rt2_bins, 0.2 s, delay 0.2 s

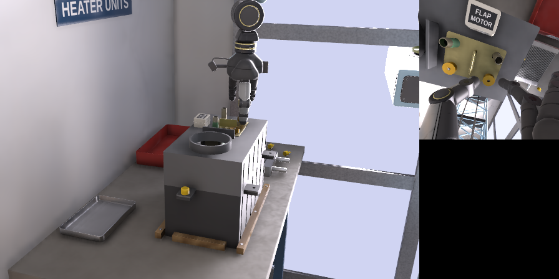R 551 21 275, 0 -1 -100, 27 -96 1, 40, tips 0 -33 176, 30 125 157, 0 30 179, -30 125 157. Base. Camera 276 1221 651, 28 -89 -35, -95 -30 2

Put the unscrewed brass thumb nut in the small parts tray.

0 128 128 127 128 128 128 188 128 128 128 128 128 128 128 128 128 128 128 128 128 128 128
